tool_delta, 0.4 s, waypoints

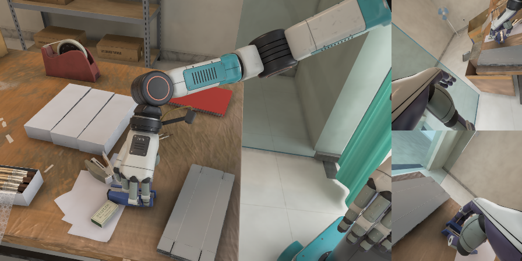R -69 497 377, -2 100 -8, -15 -9 -99, 26, tips 15 26 121, 24 65 122, 6 68 121, -8 30 73, -16 31 63. L 294 357 259, 0 100 0, 80 0 60, 93, tips 15 10 122, 21 -103 119, 4 -105 123, -13 -106 119, -28 -101 98. Camera 525, 5 64 77, 100 -8 0

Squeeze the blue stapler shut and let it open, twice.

R500491496464498500485t503531487i497481494m500485495r500499494l500499496 L500500500
